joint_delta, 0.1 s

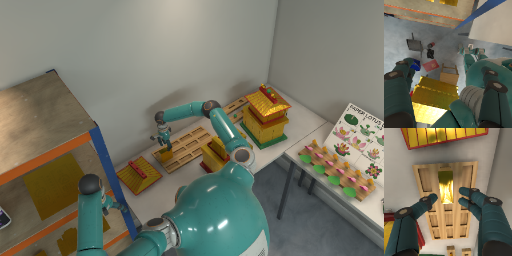R joints 106 48 -106 69 109 -65 45, 597 -204 861, 3 -1 -100, 99 -12 3, 41, tips 0 -29 146, 12 29 147, -12 28 146. L joints 75 136 -20 127 -35 104 -56, 199 349 1200, 0 0 -100, 0 -100 0, 126, tips 0 75 145, 12 -74 147, -12 -74 147. Torso joints 456. Base. Camera -486 481 2268, 54 -45 -71, -68 -73 -5

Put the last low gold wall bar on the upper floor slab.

R480491501494488517499494t500502500i500498500m500499500 L500500500500500500500500 B500500500
